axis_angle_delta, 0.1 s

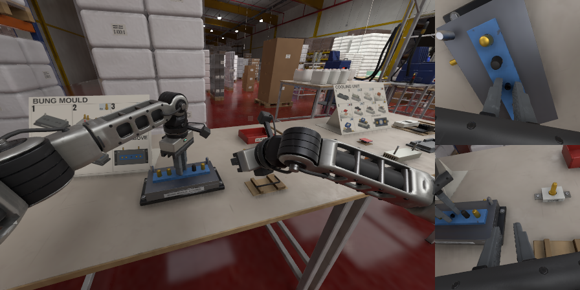R 521 -105 970, 75 32 -58, 39 -92 0, 20. L 566 71 918, 1 0 -100, -91 41 -1, 17. Base. Head -5 27. Camera 131 -8 1220, 89 -8 -45, -9 -100 0

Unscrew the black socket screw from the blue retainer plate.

right position: 0.0 0.0 0.0
left position: 0.0 0.0 0.0; rotation: 0.00 0.00 -1.00 30.0
base: 0.0 0.0 0.0
head: -0.1 0.0
